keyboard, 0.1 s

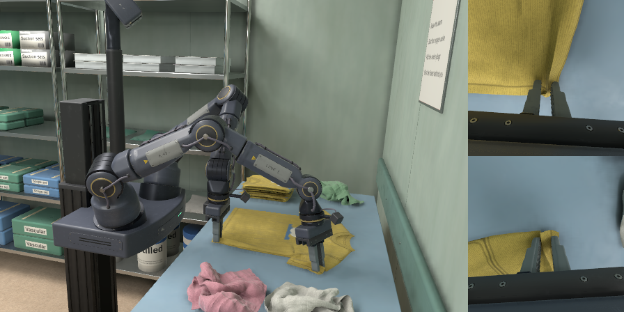R 255 553 992, 17 97 -18, -73 0 -68, 15. L -36 554 1160, 0 100 0, -28 0 -96, 14. Base. Camera 1409, 1 24 97, 100 -3 0

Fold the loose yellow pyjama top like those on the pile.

R> x3 L> w1 x3
